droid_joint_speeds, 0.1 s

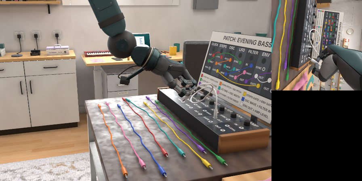R joints 35 42 115 -38 -59, 552 -373 969, 15 -74 -66, 99 14 7, 0, tips 18 40 105, 19 58 108, 7 45 62. Torso joints 705. Camera -10 -821 1188, 61 75 -28, 77 -63 -1

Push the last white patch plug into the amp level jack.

[-0.02, 0.32, -0.73, 0.20, -0.49, 1.00, 0.000, 0.000, 0.000, 0.000, 0.000, 0.000, 0.000, 0.000, 0.000, 0.000]
